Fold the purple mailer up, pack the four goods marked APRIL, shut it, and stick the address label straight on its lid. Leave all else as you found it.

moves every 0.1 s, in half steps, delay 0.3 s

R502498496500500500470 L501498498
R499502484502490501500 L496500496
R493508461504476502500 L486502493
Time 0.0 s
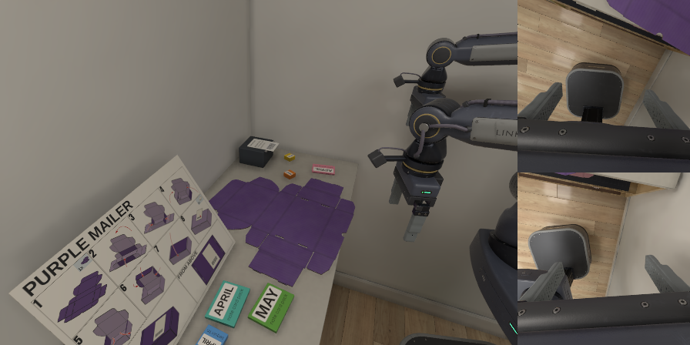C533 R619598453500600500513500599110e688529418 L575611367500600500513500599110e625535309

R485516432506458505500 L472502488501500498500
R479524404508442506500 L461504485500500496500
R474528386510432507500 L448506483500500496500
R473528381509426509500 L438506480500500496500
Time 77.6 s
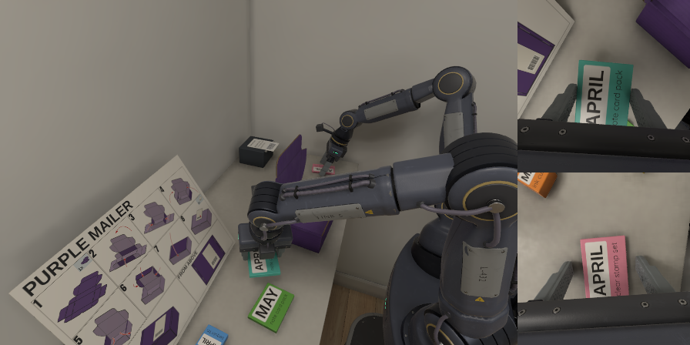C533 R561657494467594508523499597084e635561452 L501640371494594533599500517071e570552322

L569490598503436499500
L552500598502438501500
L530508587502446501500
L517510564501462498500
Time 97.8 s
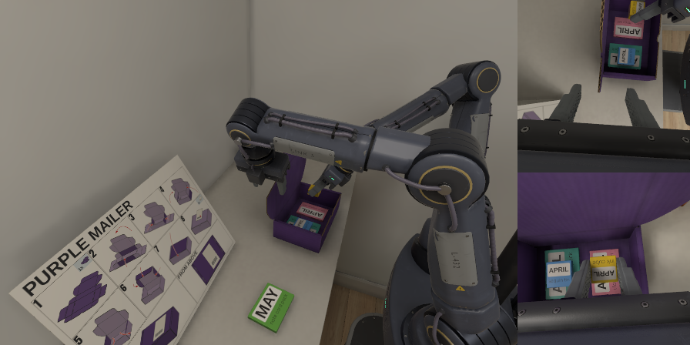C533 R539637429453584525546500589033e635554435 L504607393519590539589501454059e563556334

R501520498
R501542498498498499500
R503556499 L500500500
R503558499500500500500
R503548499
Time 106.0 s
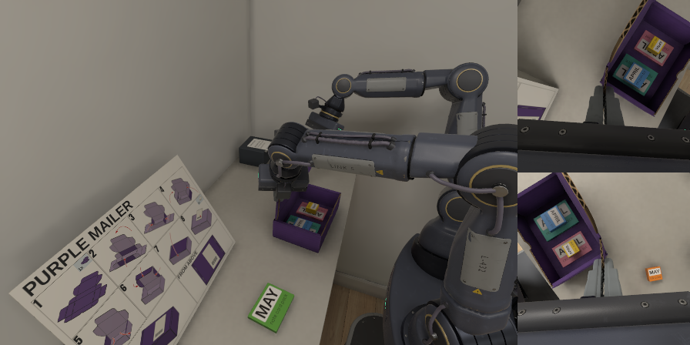C533 R539619451459589479449497586002e638557445 L510619397494589545600503508002e576551325

R499498479497574501500 L516500513503426499500e572506566
R496498480497572501500 L514500512503426499500
R496500482497566501500 L512500513501434498500
R496500485497554501500 L508500511501448498500
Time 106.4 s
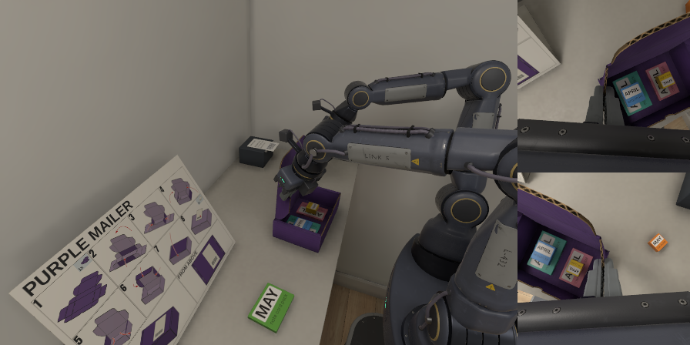C533 R540619447454589504505498600002e644554438 L514619399470589536579502561002e590549328

R496498489499534502500 L505500507502466501500
R499498493500518500500 L504500502502482501500
R500498496500506500500 L503500499500494500500
R501498498
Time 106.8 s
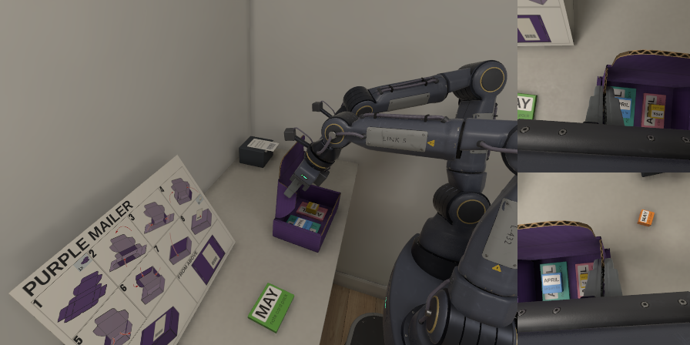C533 R539619444460588524551500586002e639554437 L517619402458589519541500591002e604553344

hold
R501498498500500500540 L501500498500500500540
hold
hold
hold
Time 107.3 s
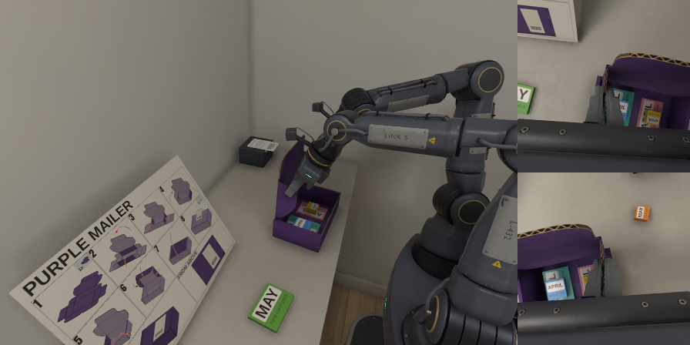C533 R538619443462588527558500582002e637554436 L517619402456588516534500594002e606554347

hold
hold
hold
hold
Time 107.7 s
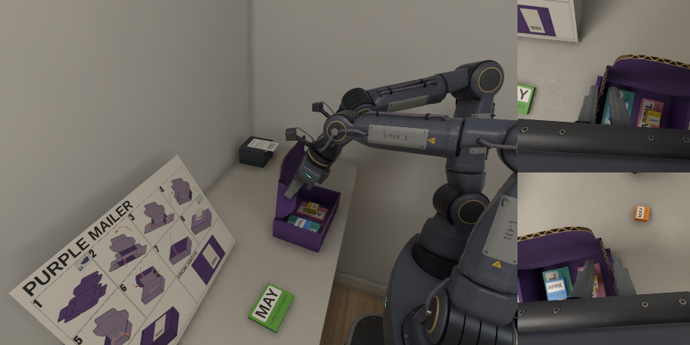C533 R538619443462588527558500582032e637554436 L517619402456588516534500594021e606554347

L503496499
R503484499500496500500 L502478496500506500500
R504466500500488500500 L501458494501514498500
R505458503500482500500 L500456487502510492500
R506462505499478502500 L498466481506500483500
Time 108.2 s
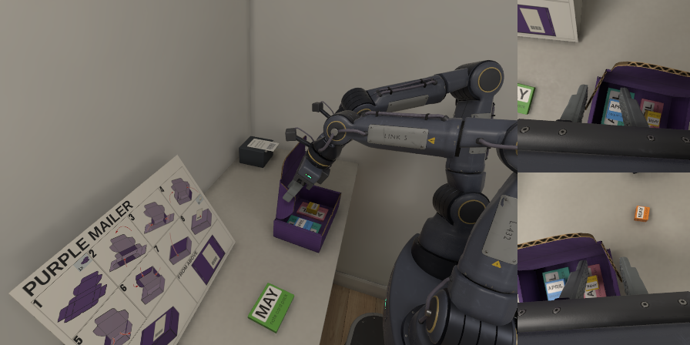C533 R538619443462588527558500582042e637554436 L517619402456588516534500594042e606554347

R507472513500470504500 L493480474512486468500
R507484517499462506500 L490492466516472454500
R505492525498452508500 L488500465519464445500
R506494532499442511500 L487504469523460437500
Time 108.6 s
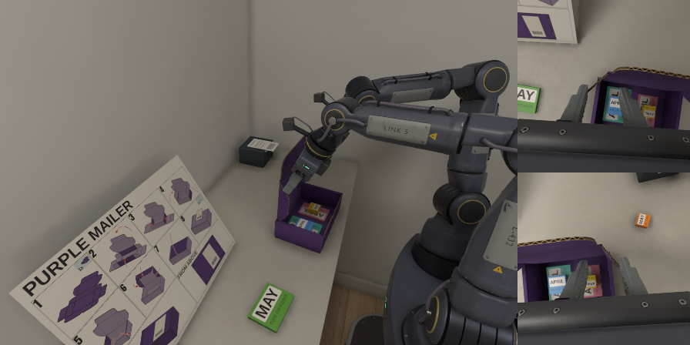C533 R539611444458588522547501588042e641554436 L517611400463591520539496592042e601552341

R502496537498436513500 L481510475523458436500e419510515
R499498538497432514500 L480516481524458434500e416518520
R494506535497432514500 L480520490524458434500
R492514529498432513500 L479522496523458436500
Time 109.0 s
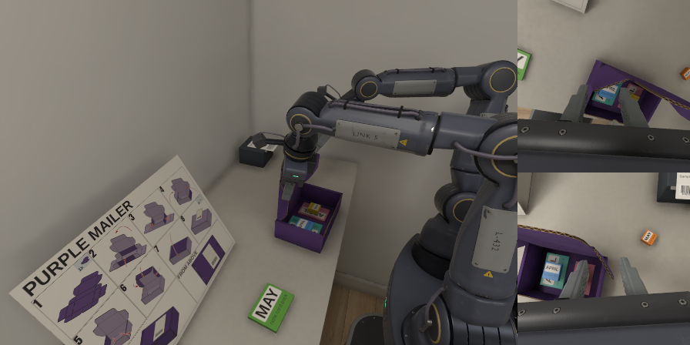C533 R540609450448585504514503599042e648554437 L514610393495596528508473596042e587552340

R490522524498432513500 L479526503523458436500
R489530517498434513500 L480530508523458436500
R490536506498440513500 L484528510522460439500
R492540498498446513500 L487526512522464444500
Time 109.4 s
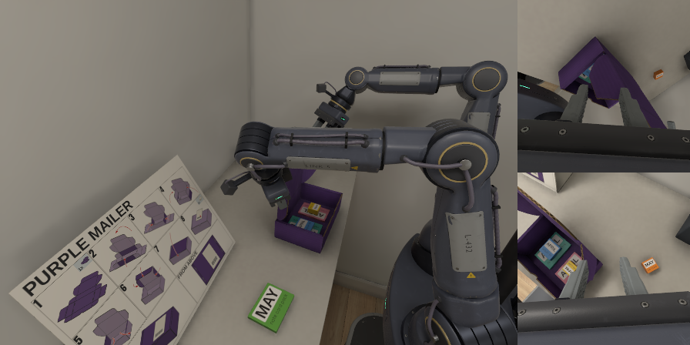C533 R539610458445580475464505593042e643556442 L509614391528583548461464585042e568556344

R496542491499450511500 L489522512519466449500e454528506
R497540487500458509500 L491520513515472456500e467522508
R499532488499470506500 L495516511513478466500e475516505
R498522490500480504500 L499510506509484478500
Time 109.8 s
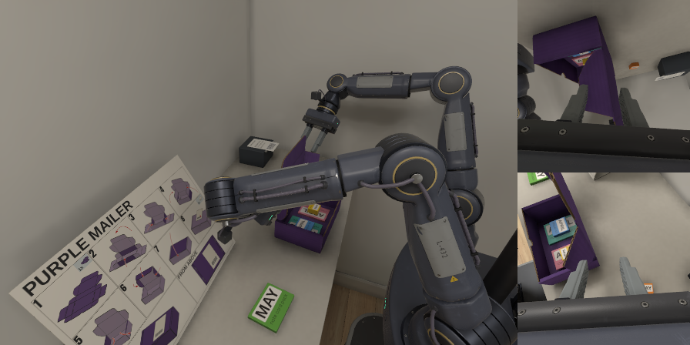C533 R536618460456574450426501567042e631562453 L505621394543556571425479562042e554563344

R502510483501488503500 L512504508504492488500
R505504473 L523500512502498496500
R504498466 L528498516
R502498465 L527500518
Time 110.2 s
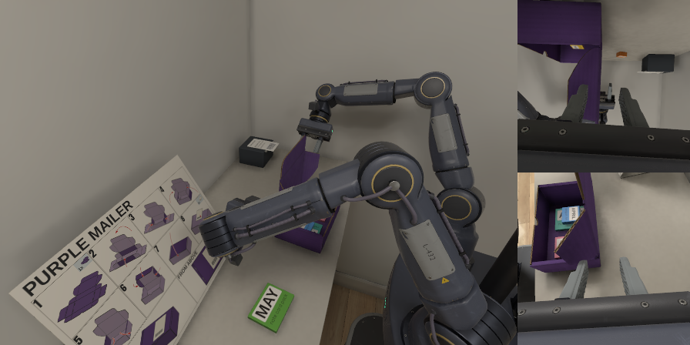C533 R536626458465572440412497548042e625567459 L504625396542537583412496547042e548566345

R497498467 L525500522
R494500468 L522500522
R490500470 L520498523
R490498470 L517498524
